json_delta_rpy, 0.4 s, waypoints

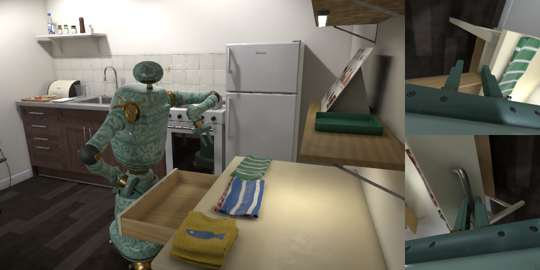R 251 -313 682, 89 1 -45, -45 0 -89, 10. L 432 137 850, 47 -1 -88, 88 -1 47, 34. Base. Camera 1041 -1479 1392, -36 89 -27, 93 37 -2

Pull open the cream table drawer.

{"right": {"position": {"x": -15.4, "y": -2.1, "z": 1.6}, "rotation": {"roll": 0.1, "pitch": 0.0, "yaw": -0.2}, "grip": 0.07}, "left": {"position": {"x": -0.5, "y": -0.3, "z": 0.3}}, "base": {"forward": 0.0, "left": -0.1, "turn_left": 0.0}}
